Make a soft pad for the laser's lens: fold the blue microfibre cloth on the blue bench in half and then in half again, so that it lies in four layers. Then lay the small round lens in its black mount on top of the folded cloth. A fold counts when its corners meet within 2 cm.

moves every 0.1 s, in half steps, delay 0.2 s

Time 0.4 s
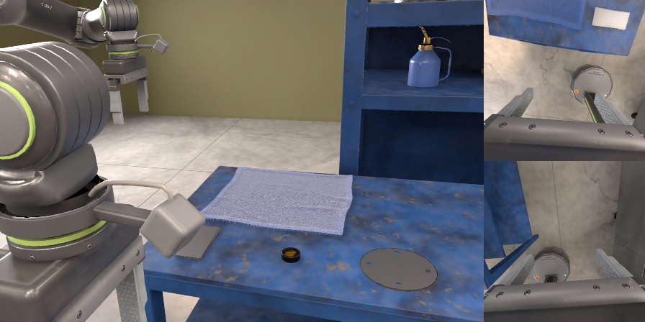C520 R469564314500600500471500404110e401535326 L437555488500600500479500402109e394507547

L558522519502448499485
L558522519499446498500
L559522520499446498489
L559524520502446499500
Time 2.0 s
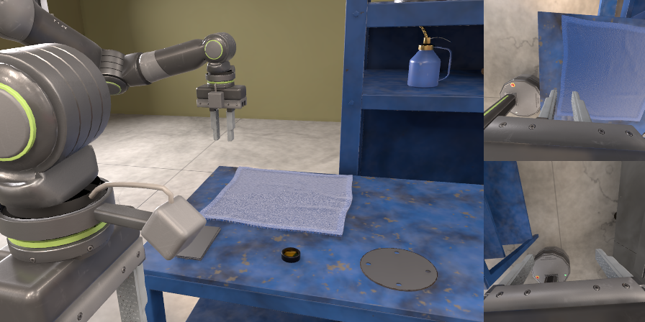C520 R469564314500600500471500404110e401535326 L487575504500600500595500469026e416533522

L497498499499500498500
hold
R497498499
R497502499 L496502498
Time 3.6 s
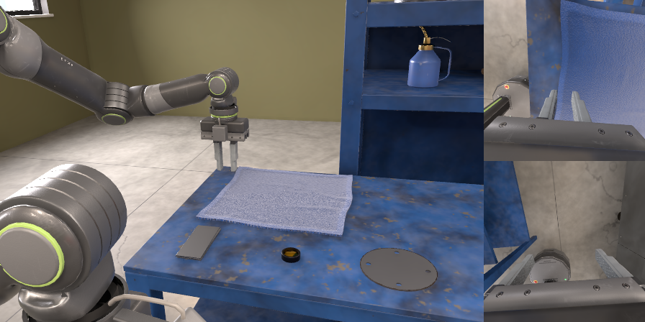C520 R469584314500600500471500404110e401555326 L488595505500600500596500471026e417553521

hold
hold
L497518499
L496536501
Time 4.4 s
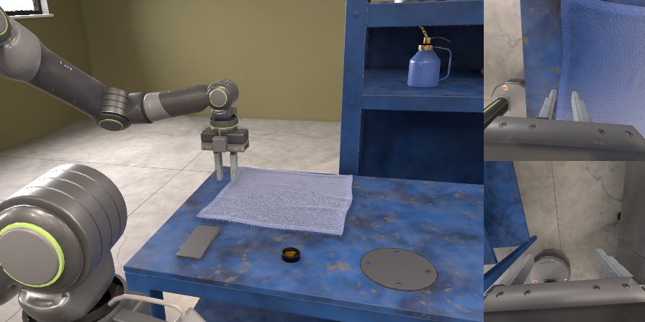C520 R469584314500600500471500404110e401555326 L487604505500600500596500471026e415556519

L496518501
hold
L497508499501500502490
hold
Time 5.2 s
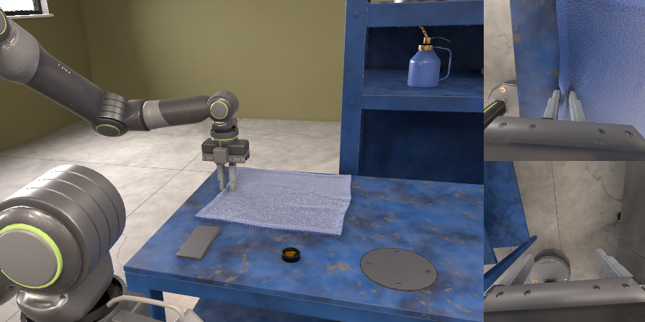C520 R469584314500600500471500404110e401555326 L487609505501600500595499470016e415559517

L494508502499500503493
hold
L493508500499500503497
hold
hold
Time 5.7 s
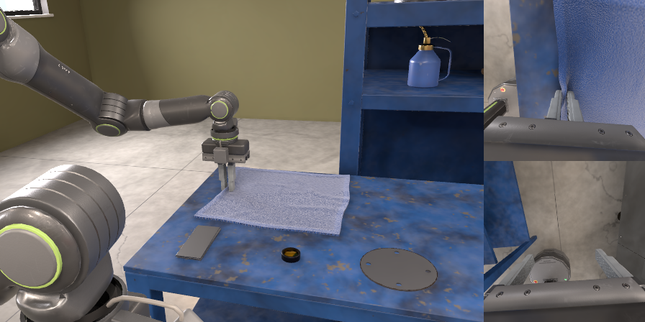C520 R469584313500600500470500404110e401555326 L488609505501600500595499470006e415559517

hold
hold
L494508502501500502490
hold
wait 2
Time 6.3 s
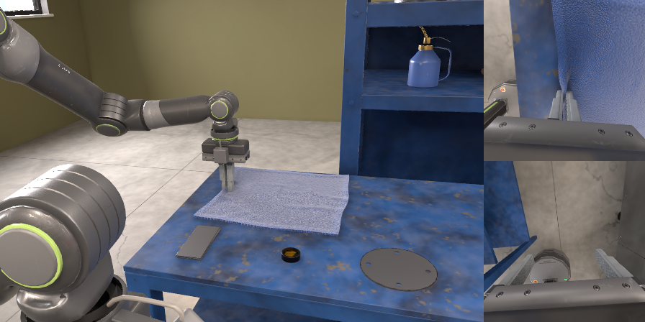C520 R469584314500600500471500404110e401555326 L487609505501600500595499470005e415559517

hold
L485490503
L476470507
L463452510
L450444515
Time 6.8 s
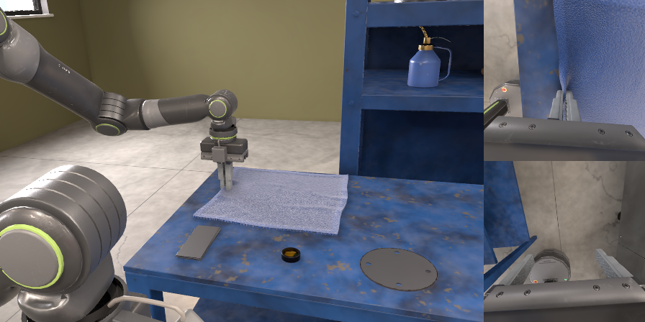C520 R469584314500600500471500404110e401555326 L486608505500600500595500470004e414559517

L436452519
L427466520
R497500499 L427476520
L431480520
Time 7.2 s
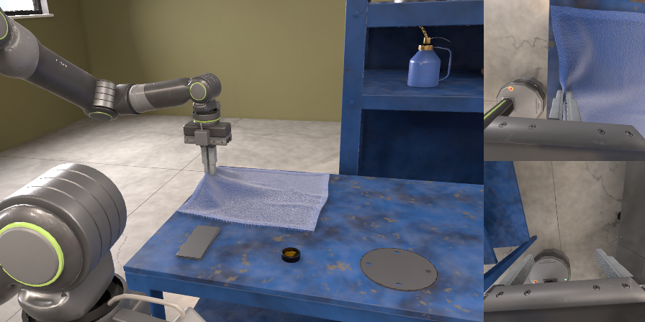C520 R469584314500600500471500404110e401555326 L474598509500600501595500470004e406552529

L445484515
L459488511
L476492504
hold
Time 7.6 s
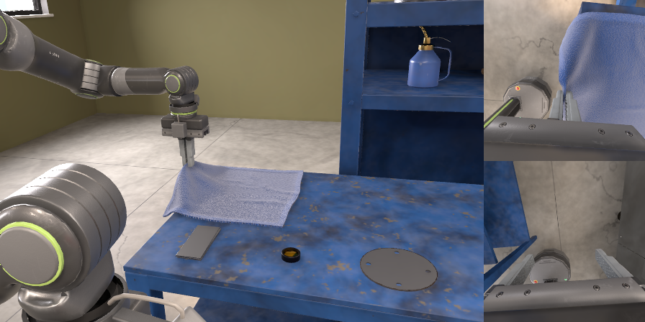C520 R469584314500600500470500404110e401555326 L461594513500600501595500470004e395540542

hold
hold
hold
hold
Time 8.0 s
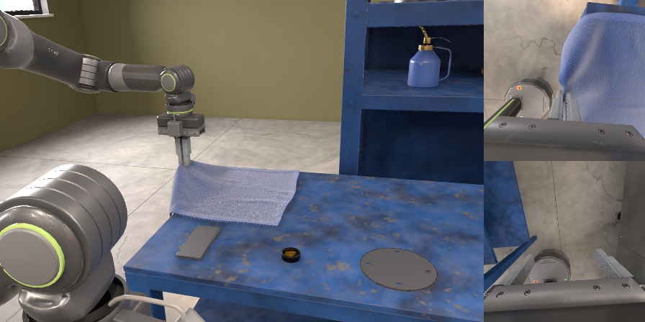C520 R469584314500600500470500404110e401555326 L460594513500600500595500470004e393537544

L496496501
L494496502
hold
hold
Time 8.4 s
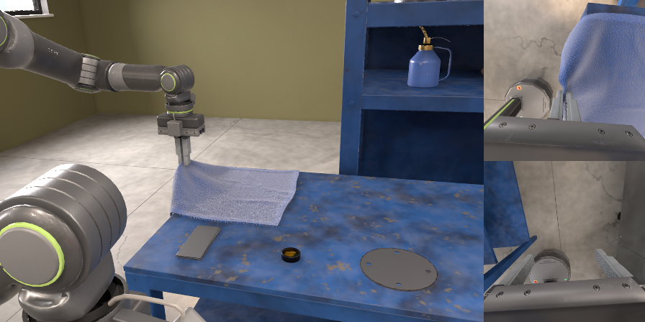C520 R469584314500600500471500404110e401555326 L460593513500600500595500470004e393537544

hold
hold
L513488494500498500500
L531476489
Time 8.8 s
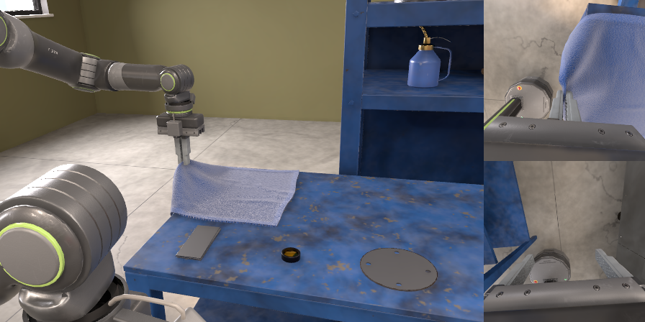C520 R469584314500600500471500404110e401555326 L459593513500600500595500470004e393536545

L548468485
L561464480500498500500
L573462475
L579462473502498499500
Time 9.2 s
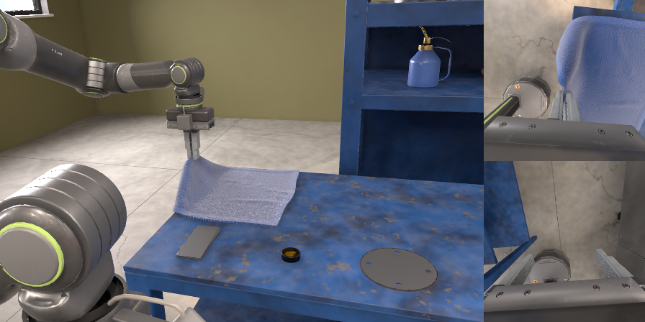C520 R469584314500600500471500404110e401555326 L468588511500600500596500471004e399539541

L581472474502498499500
L583486473502498499500
L581506474
L580522475
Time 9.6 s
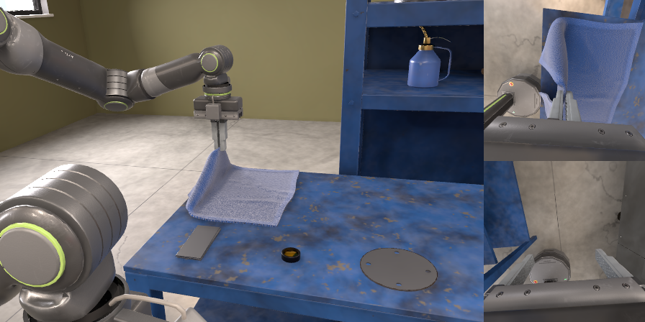C520 R469584314500600500471500404110e401555326 L486582506499600500596501473004e416546528

L575530478
L564532481
L546528486501500497500
L530518492
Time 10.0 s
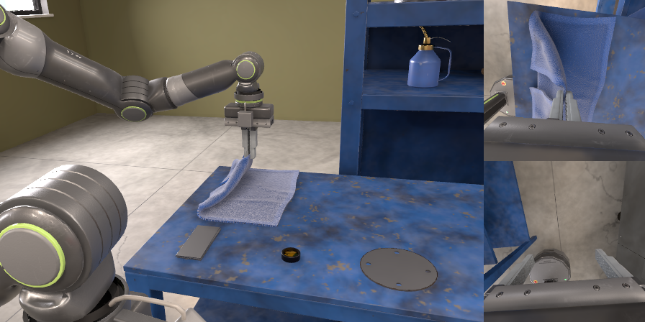C520 R469584314500600500471500404110e401555326 L504587500499600500596501473004e432548510

L512508497
hold
hold
L497498499
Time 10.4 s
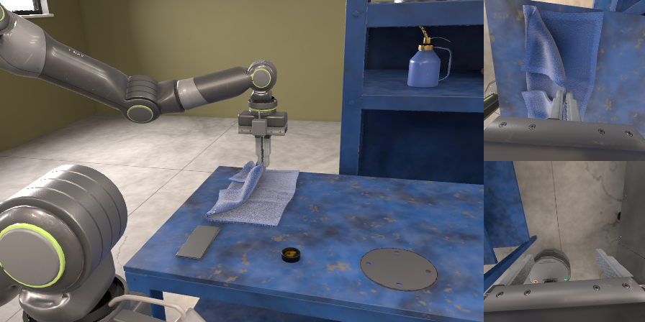C520 R469584314500600500471500404110e401555326 L510591499500600500596501473004e438547503

hold
hold
L505514497
R496498498 L513534494
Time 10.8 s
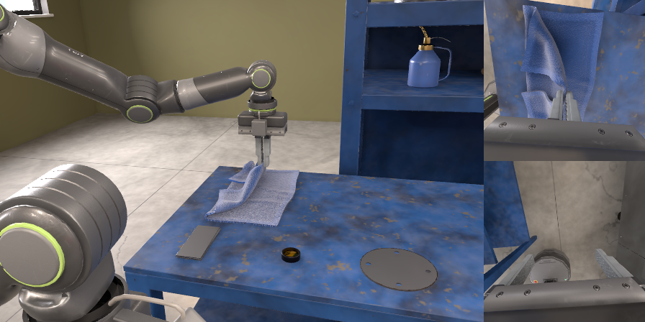C520 R469584314500600500471500404110e401555326 L510591499500600500596500473004e437547503

L517548493
L520554491
L517546493
L511532495502500499516
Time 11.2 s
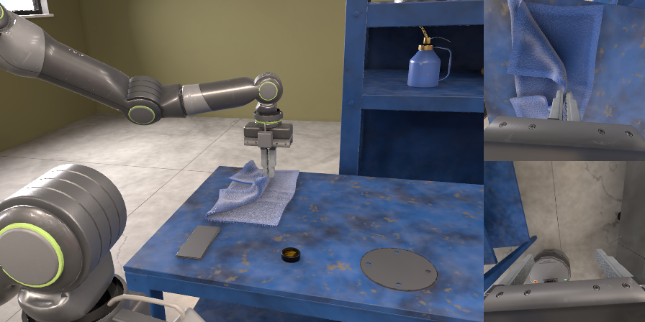C520 R469584314500600500471500404110e401555326 L514600498499600500596501473004e440547498

L502516496
hold
hold
L497494499
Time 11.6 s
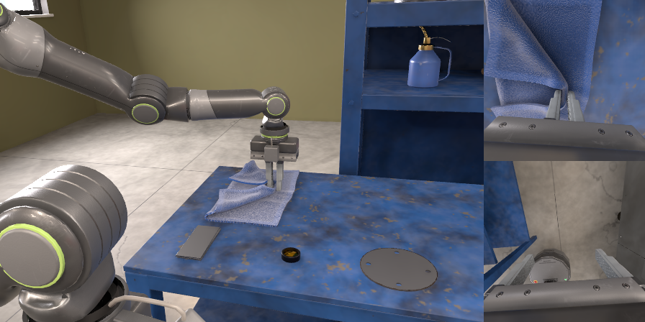C520 R469584314500600500471500404110e401555326 L517606497499600501596501473018e443545492

L505482497
L513466494
L508448497
L493438504499500498503
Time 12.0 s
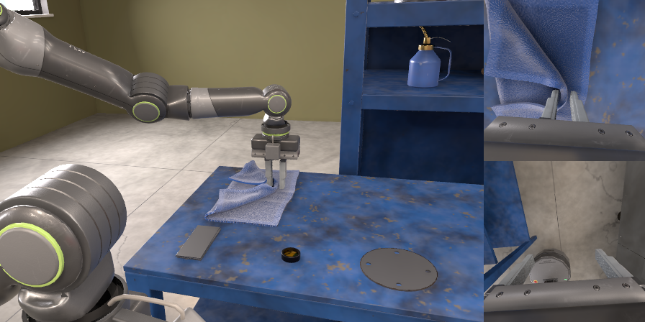C520 R469584314500600500471500404110e401555326 L518604497500600501596500473020e444544492

L461454521
L432480539500498500504
L418494546
L418498546498500501506
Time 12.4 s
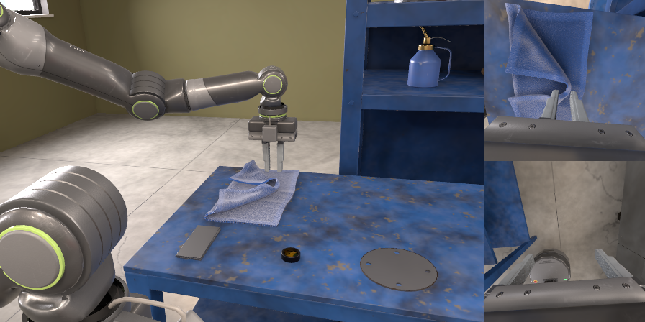C520 R469584314500600500471500404110e401555326 L515594500500600500596500473020e442544497

L424502541
L434502535
L449500527
L465500519
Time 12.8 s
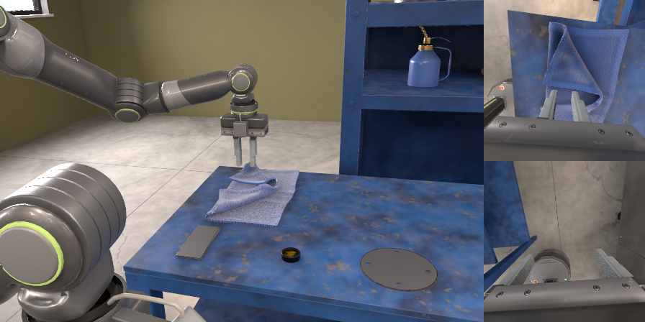C520 R469584314500600500471500404110e401555326 L498594510500600500596500473026e427550515

L480500509
L491498501
hold
hold
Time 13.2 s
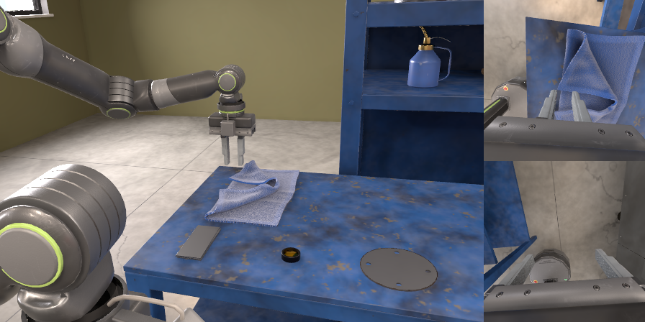C520 R469584314500600500470500404110e401555325 L492595513500600500596500473026e419550522

hold
hold
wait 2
L497520499502500499506
L496542501
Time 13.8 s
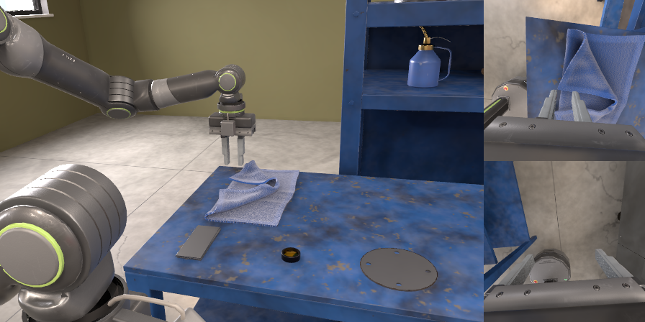C520 R469584314500600500471500404110e401555326 L492595513500600500596500473026e419549522

L496548501
L498542501
L497524499
hold
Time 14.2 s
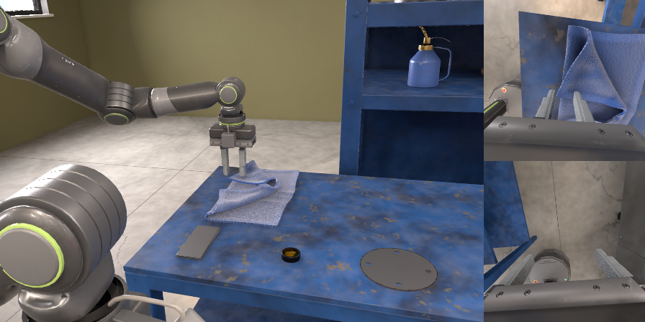C520 R469584314500600500471500404110e401555326 L492603514500600500596500473032e418553520

hold
L497496499500500500490
L497498499500500500490
L496498498499500498490
hold
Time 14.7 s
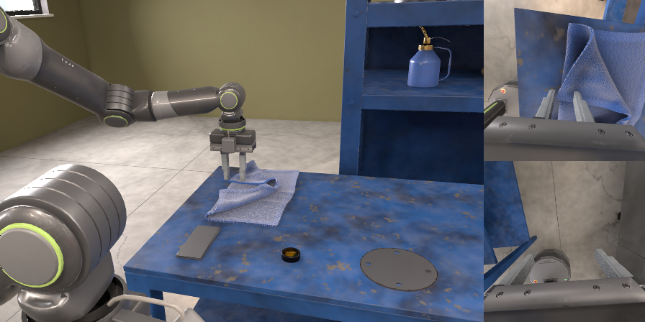C520 R469584314500600500471500404110e401555326 L492606514500600500596500473032e418554519

L497496499
L497496499500500500497
hold
hold
hold
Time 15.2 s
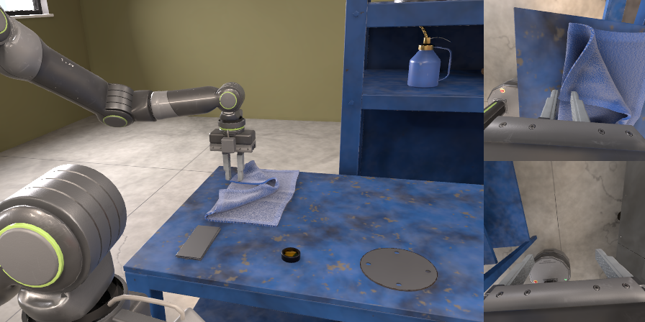C520 R469584314500600500471500404110e401555326 L492606514500600500596500473022e418554519

hold
L499496498500500500490
L499494498
L501492497
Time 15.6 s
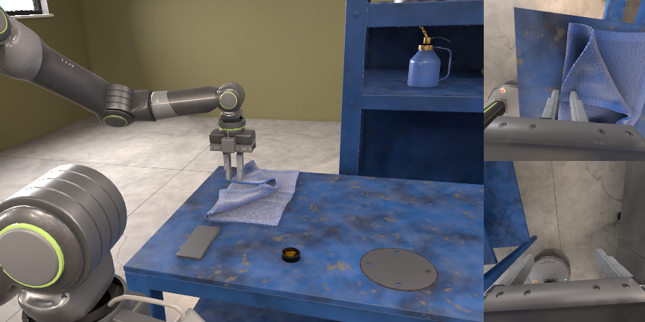C520 R469584314500600500471500404110e401555326 L492606514500600500596500473020e418554519

L499492498
hold
hold
L497498499502500499495
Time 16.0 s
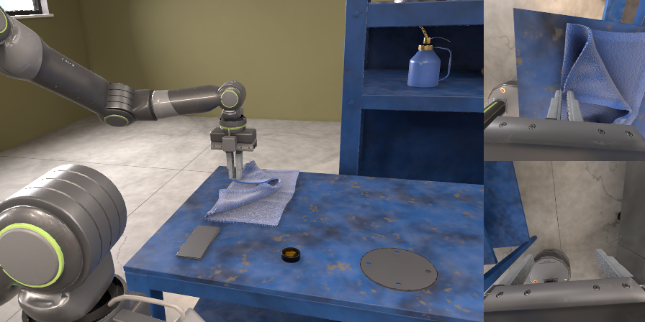C520 R469584314500600500471500404110e401555326 L492605513500600500596500473009e419554519

hold
L496498498500500500500
hold
hold
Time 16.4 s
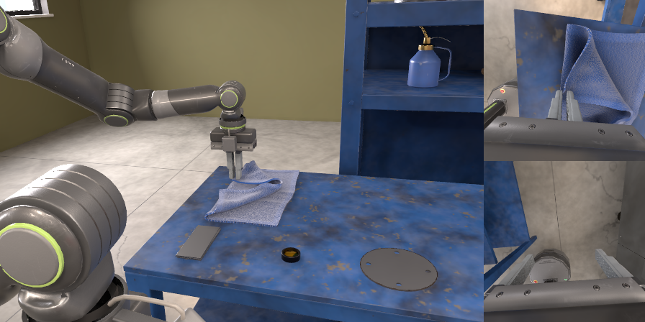C520 R469584314500600500471500404110e401555326 L492605514500600500596500473003e418554519

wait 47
L509478503500496500500
L522462507500490500500
L533456509500478500500
L539458512500468500500
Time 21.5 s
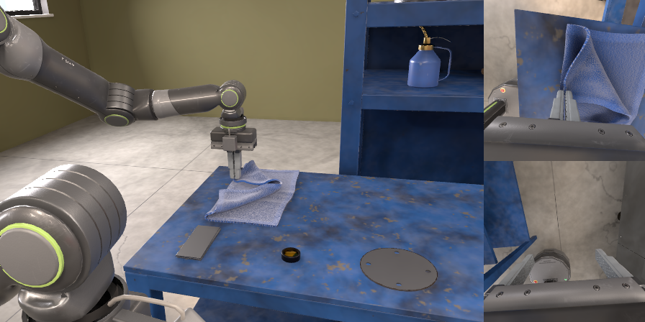C520 R469584314500600500471500404110e401555326 L493603514500600500597500474003e420553519

L545462513502462499500
L549470515501458497500
L552482516501456494500
L549494515502458492500
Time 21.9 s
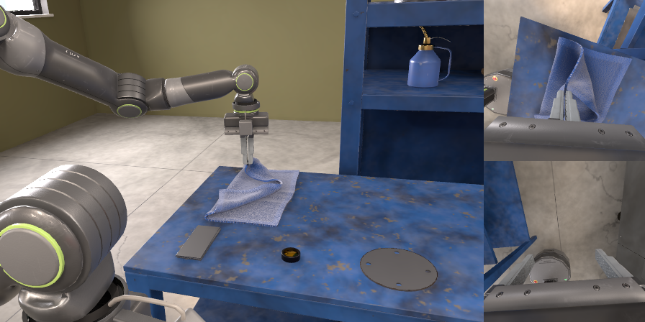C520 R469584314500600500471500404110e401555326 L502595517500600500600500496003e429546516

L546506515502458484500
L545516513502460482500
L541522514503460479500
L538524510504462478500
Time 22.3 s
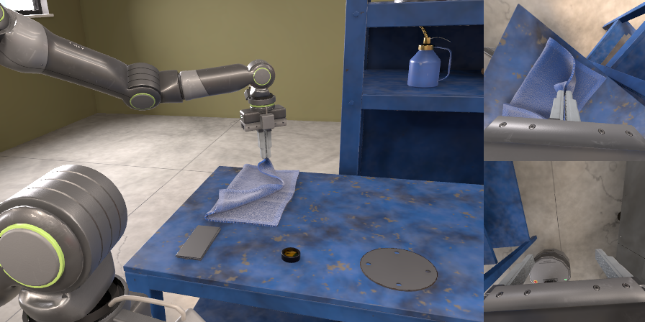C520 R469584314500600500471500404110e401555326 L514594521506600501595494529003e437541510

L542534513505466475500
L544538511504474471500
L534534511505482472500
L522526507506488477500
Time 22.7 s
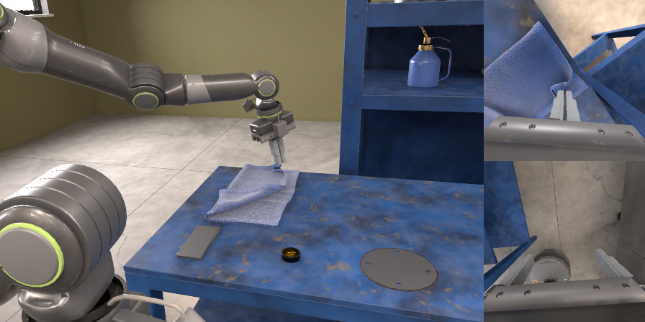C520 R469584314500600500471500404110e401555326 L524600524521598507581479554003e441540505

L507514503503494486500
L498502501
hold
hold
